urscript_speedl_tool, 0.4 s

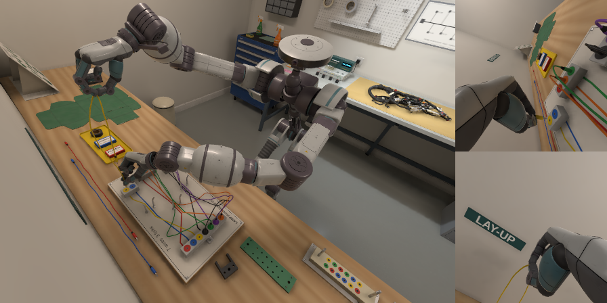R -338 307 528, -29 91 -31, -62 -42 -66, 0, tips 23 50 134, 28 64 136, 9 56 78. L -333 669 525, -53 78 -33, 72 20 -67, 0, tips 21 -47 153, 25 -68 155, 9 -56 79. Base. Camera 777, 7 67 74, 99 -11 0

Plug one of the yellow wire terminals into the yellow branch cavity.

speedl(in_tool([0.000, 0.000, 0.000, 0.00, 0.00, 0.00]), a=5) # right
rq_move(254) # right
set_thumb([0.000, 0.000, 0.000]) # right
set_index([0.000, 0.000, 0.000]) # right
set_middle([0.000, 0.000, 0.000]) # right
speedl(in_tool([0.000, 0.000, 0.000, 0.00, 0.00, 0.00]), a=5) # left
rq_move(255) # left
set_thumb([0.000, 0.000, 0.000]) # left
set_index([0.000, 0.000, 0.000]) # left
set_middle([0.000, 0.000, 0.000]) # left
set_base([0.000, 0.000, 0.000])
